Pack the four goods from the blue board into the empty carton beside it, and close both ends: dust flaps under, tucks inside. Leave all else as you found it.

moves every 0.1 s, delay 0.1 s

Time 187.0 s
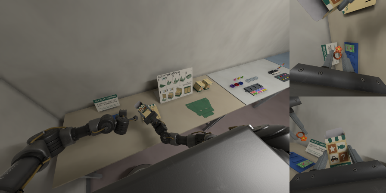C548 R492660364432475569570452552061e583637291 L459657347481565574484572432027e400606279

L531471499499527533500
L535470505499525530500
L538475517499516521500
L537481526499508510500
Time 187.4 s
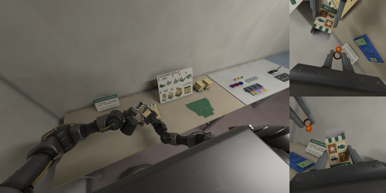C548 R492660364432475569570452552061e583637291 L472646348482559579434552446027e410607284

L531487526500502503500
L521491519
L510495510
L503497504
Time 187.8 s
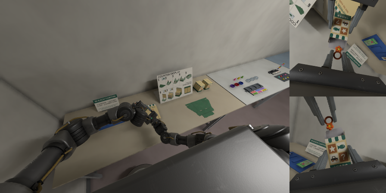C548 R492660363432475569571452552061e582637290 L482641357482558579429548448027e423604290

hold
hold
hold
hold
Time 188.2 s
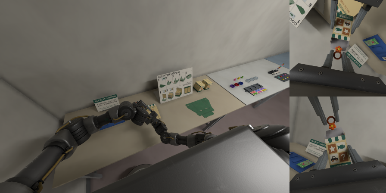C548 R492660364432475569570452552061e583637291 L483640358482558579430548448027e424603291

hold
L500500499
hold
hold
hold
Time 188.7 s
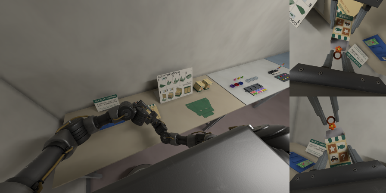C548 R492660364432475569570452552061e583637291 L483641358482558579430548448027e424603291

L504508503501500501500
L507516507
L509520508501499501500
L509518505
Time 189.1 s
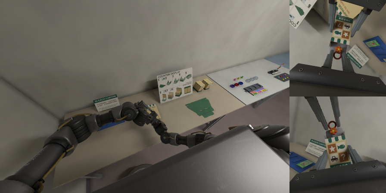C548 R492660364432475569570452552061e583637291 L485645360481557580429548449027e426600293

L506512502
hold
hold
hold
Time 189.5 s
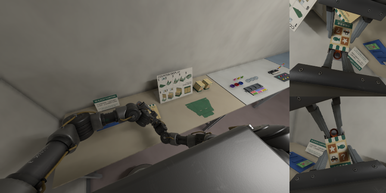C548 R492660364432475569570452552061e583637291 L487649361480557580429548448027e429598295

hold
L500500500500500500505
hold
hold
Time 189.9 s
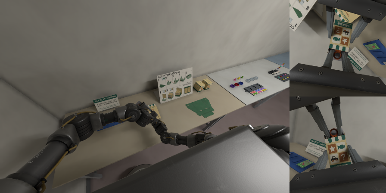C548 R492660364432475569570452552061e583637291 L487649361480557580429548448030e429598295

hold
L501496495
L502489487
L500486480501497496500
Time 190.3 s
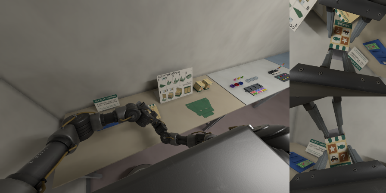C548 R492660364432475569570452552061e583637291 L487648359480557580429548448032e429598295

L494489478501492488500
L486499483501484479500
L480511490501478472500
L476519496501474469500
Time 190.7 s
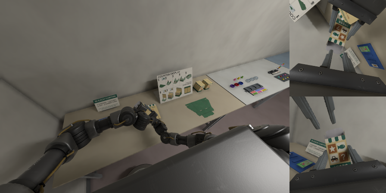C548 R492660364432475569570452552061e583637291 L484645352481560578448561440032e425607289

L475522499502472467500
L475523498502470467500
L476522497502470468500
L476522497502470469500
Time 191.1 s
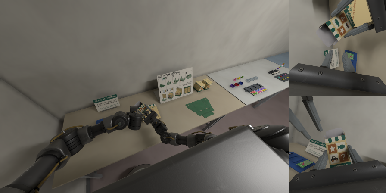C548 R492660364432475569570452552061e583637291 L473655351480568571513574433032e415613280

L475521498502469470500
L475522498502468470500
L476521498502468471500
L476522498502467472500
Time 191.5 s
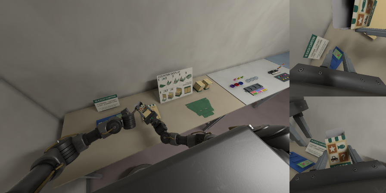C548 R492660364432475569570452552061e583637291 L465662350479573565560562450032e411618274

L475522497502466473500
L475522497503466474500
L475521497503465474500
L476522498503465475500e506516478
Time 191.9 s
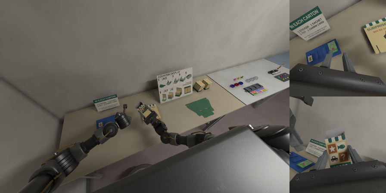C548 R492660364432475569570452552061e583637291 L454672349479579557596529495032e411627261

L476523498502464476500e510516479
L479529501502470481500
L484539506501479487500
L489540508501489493500
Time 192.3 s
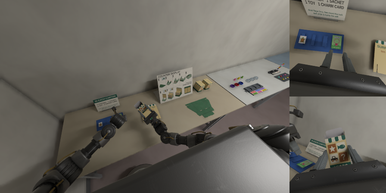C548 R492659364432475569570452552061e583637291 L446681349479583551594504533032e415631256

L494532508
L498519506
L499509503
hold
